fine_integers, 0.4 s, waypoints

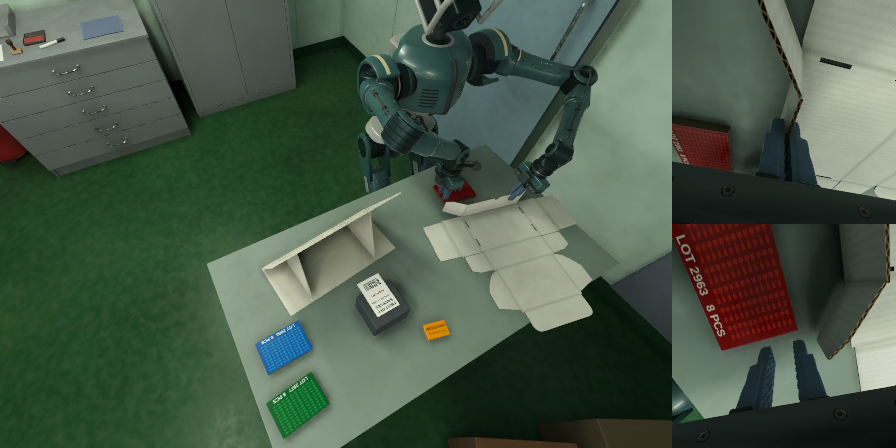R 329 -48 59, 3 9 -100, 99 -13 2, 20. L 441 168 62, -5 -34 -94, 99 -13 0, 3. Base. Camera 852 -729 988, -50 24 -83, 41 91 1
32863,-4806,5877,-23273,-20393,-1252,2002,44077,16846,6183,21709,19015,-3923,262,0,0,0

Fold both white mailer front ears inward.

36654,-5666,4080,-23218,-20334,-1157,3173,44091,16818,6088,21710,19034,-3908,0,6,1,0
